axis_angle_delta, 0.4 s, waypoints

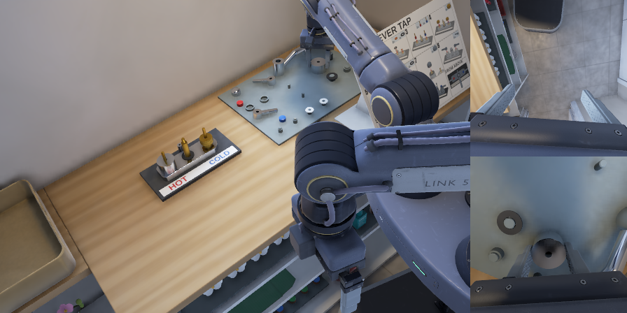R -25 -764 35, 0 0 -100, 78 -63 0, 51. L 427 127 382, 0 0 -100, 0 100 0, 110. Base. Camera 591 428 974, -15 -69 -71, -93 35 -14

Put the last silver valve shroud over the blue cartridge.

right position: 2.6 1.0 3.5; rotation: 0.17 -0.30 0.94 0.6; gripper: 4.3
left position: 0.0 0.0 0.0; rotation: -0.79 -0.61 0.02 0.1
base: 0.0 0.0 0.0
